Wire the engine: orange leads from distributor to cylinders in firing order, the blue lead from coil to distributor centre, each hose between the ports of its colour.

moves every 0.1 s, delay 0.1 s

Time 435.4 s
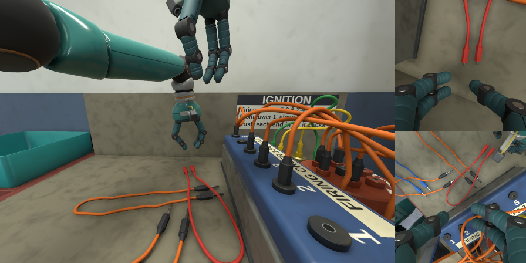C514 R504491308500600500559500581030t500476646i512523646m488523646e575435284 L492540359509599514405513472024t500521646i512480646m488480647e452483285 E496513

hold
L499500499 B501500500
L497500496 B503499499
L495500493500499500500 B506497498
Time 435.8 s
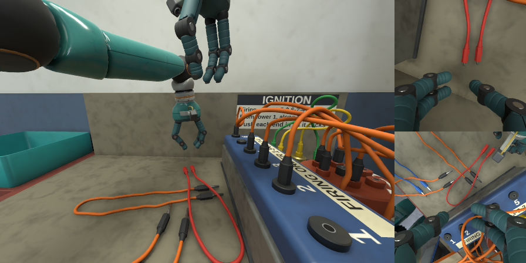C514 R504491308500600500559500581030t500476646i512523646m488523646e575435284 L492540358509599514405513472024t500521646i512480646m488480647e451484285 E496513

L493500491 B509496497
L492500489 B512496496
L492501488500499500500 B513495495
L492500488 B512495496
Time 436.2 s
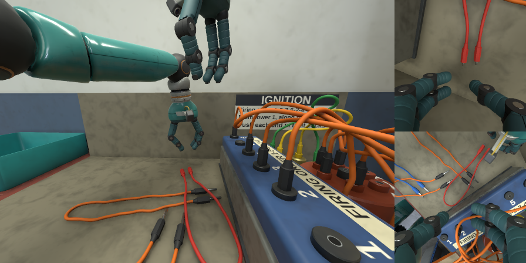C514 R504491308500600500559500581030t500476646i512523646m488523646e576435285 L489540354509599514405513471024t500521646i512480646m488480647e440487286 E496513

L493500489 B510496497
L495499491 B508497497
L496500494
hold
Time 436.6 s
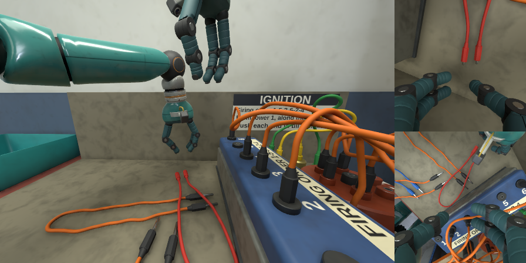C514 R504491308500600500559500581030t500476646i512523646m488523646e575435284 L487540350509599514405513470024t500521646i512480646m488480647e435488284 E496513

hold
hold
hold
hold
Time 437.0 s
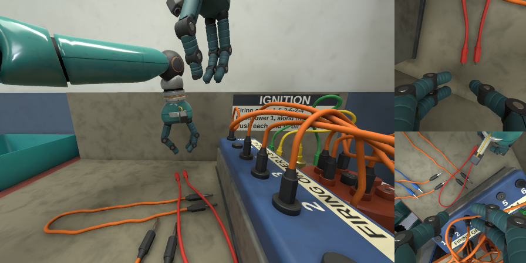C514 R504491308500600500559500581030t500476646i512523646m488523646e575435284 L487540349509599514405513470024t500521646i512480646m488480647e434488284 E496513

L501507500498500501500t500499500m500501500
L503514499496500503500t500495498i500503499m500503499
L505524499493500505500t500498500i500502500m500502500
L506529499491500506500t500497499m500503499
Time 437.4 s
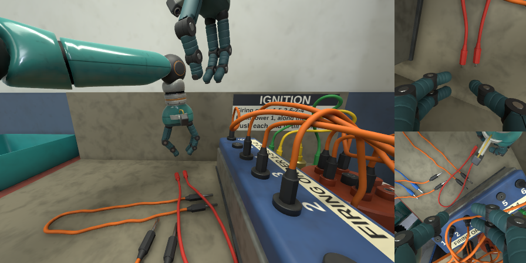C514 R504491308500600500559500581030t500476646i512523646m488523646e575435284 L487543349507599511405510470023t500520645i512480646m488481647e437489284 E496513

L506529498493500505500t500494498i500504499m500505499
L504523498496500503500t500499500i500501500m500501500
L501517499498500502500t500502501i500500501m500499501
L501512500
